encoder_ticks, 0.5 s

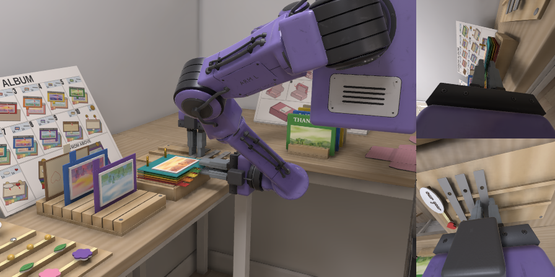R joints 91 48 61 93 -70 -73 -19, 513 -258 -3, 0 0 -100, 100 -10 0, 17. L joints 70 -13 40 93 -128 -147 -75, 410 -70 24, 100 -10 0, 0 0 -100, 12. Torso joints 806. Base. Camera -8 974 400, 35 -90 -26, -93 -37 1
3086,2597,2745,3106,1249,1213,1829,17,2844,1900,2500,3102,588,370,1193,12,806,0,0,2048

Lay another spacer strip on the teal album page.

3128,2625,2762,3145,1283,1155,1851,0,2840,1931,2539,3165,612,306,1200,12,805,0,0,2048
